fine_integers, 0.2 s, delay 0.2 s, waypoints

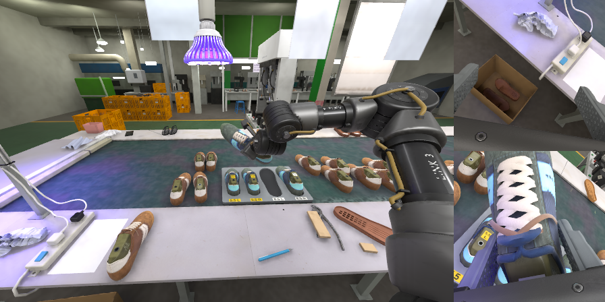R 640 -361 312, 87 -22 -44, 14 -75 64, 62. L 429 511 272, 77 11 -62, 18 -98 5, 110. Base. Head -24 26. Camera 136 -37 578, 82 -36 -44, -41 -91 0
63984,-36091,31197,22071,6243,12355,6227,42907,51121,27215,-27863,-2971,-13498,11000,0,0,0,-4174,4555

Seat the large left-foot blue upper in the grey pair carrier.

64539,-38622,28417,23460,4647,11807,5304,42799,51141,27254,-27857,-2972,-13512,11000,8,2,-11,-4114,4523
